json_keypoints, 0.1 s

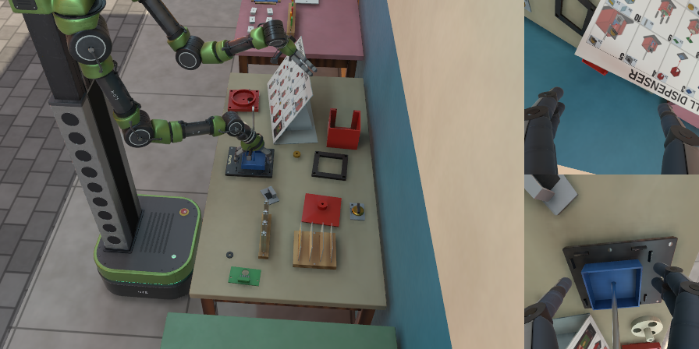R 525 -19 64, 0 15 -99, -100 -1 0, 113, tips 0 -66 145, 12 65 146, -12 64 146. L 705 251 344, 65 9 -76, -39 89 -23, 126, tips 0 75 145, 12 -74 147, -12 -74 147. Base. Camera 675 -1442 1538, -5 67 -74, 100 8 0
{"right": {"points": [525.1, -37.8, 182.3, 591.3, -18.7, 63.6, 457.9, -20.0, 64.0], "thumb": [0.0, -65.8, 145.0], "index": [11.5, 65.3, 146.1], "middle": [-11.5, 64.1, 146.5]}, "left": {"points": [628.0, 240.8, 434.6, 676.7, 316.2, 326.5, 734.3, 186.3, 360.6], "thumb": [0.0, 75.2, 145.4], "index": [11.5, -74.1, 146.5], "middle": [-11.5, -74.1, 146.5]}, "base": [0.0, 0.0, 0.000]}

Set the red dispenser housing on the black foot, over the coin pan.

{"right": {"points": [525.4, -42.8, 193.5, 591.0, -23.7, 74.6, 458.2, -25.0, 75.3], "thumb": [0.0, -65.9, 144.9], "index": [11.5, 64.5, 146.2], "middle": [-11.5, 64.5, 146.4]}, "left": {"points": [628.1, 240.6, 434.6, 676.7, 316.1, 326.5, 734.4, 186.2, 360.5]}, "base": [0.0, -0.1, 0.000]}
